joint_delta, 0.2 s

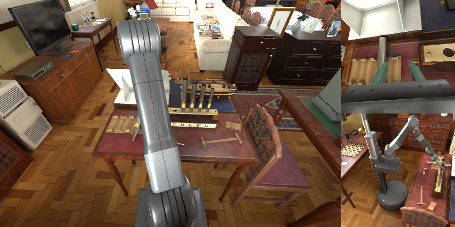R joints -17 47 96 2 0 17, 645 107 160, 58 17 -80, 2 -98 -19, 52. Torso joints 509. Base. Head 0 43. Camera -86 1 796, 73 0 -68, 0 -100 0

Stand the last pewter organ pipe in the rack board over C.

R454543375481743566500 B500500500
